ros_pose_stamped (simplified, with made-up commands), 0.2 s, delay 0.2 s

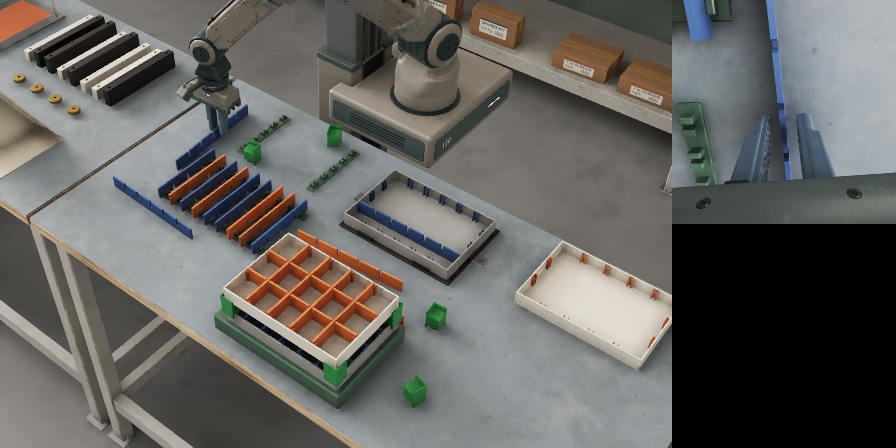R -269 -360 29, -1 0 -100, -100 -8 1, 20. Base. Camera 1010 -1481 1345, -46 55 -70, 77 63 0
pose: {position: {x: -0.2685, y: -0.3598, z: 0.0288}, orientation: {x: 0.735, y: -0.678, z: -0.005, w: 0.003}}
gripper: {position: 0.0202}
base: {forward: 0.0000, left: 0.0000, turn_left: 0.000}

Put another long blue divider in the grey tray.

pose: {position: {x: -0.2682, y: -0.3590, z: 0.0207}, orientation: {x: 0.735, y: -0.678, z: -0.005, w: 0.004}}
base: {forward: 0.0001, left: 0.0000, turn_left: 0.000}
